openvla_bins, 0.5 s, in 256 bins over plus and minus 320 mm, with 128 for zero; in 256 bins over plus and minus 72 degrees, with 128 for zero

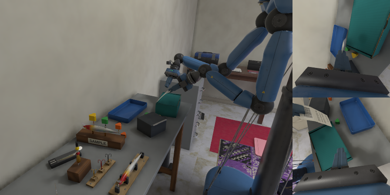R 145 -84 1328, -42 89 -20, -82 -27 51, 0. L 150 -46 1142, -77 44 47, 54 83 11, 0. Base. Camera 1402, 4 -93 -38

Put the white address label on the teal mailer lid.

128 128 128 128 128 128 0 138 116 162 128 122 126 1 128 128 128
